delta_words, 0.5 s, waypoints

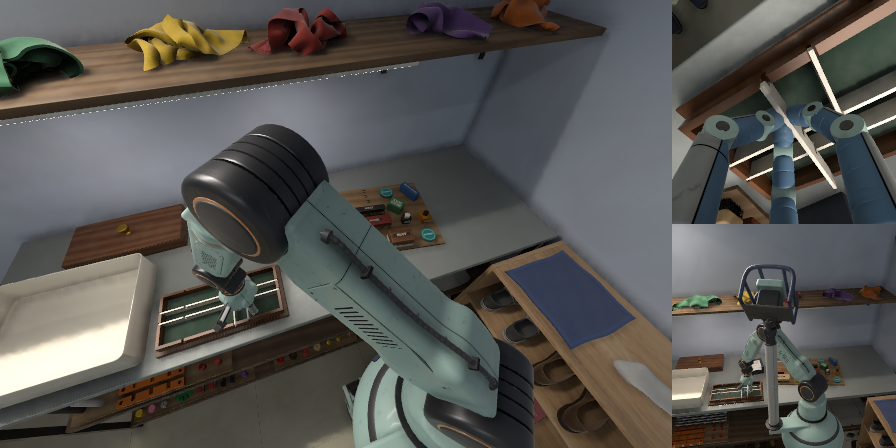R -257 708 240, -4 100 1, -74 -4 67, 0, tips 0 -7 145, 10 5 146, -5 2 145. Base. Head -18 53. Camera 765, 0 80 61, 100 0 0

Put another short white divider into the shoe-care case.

R down 6 open 17t500518489i474486481m523488481
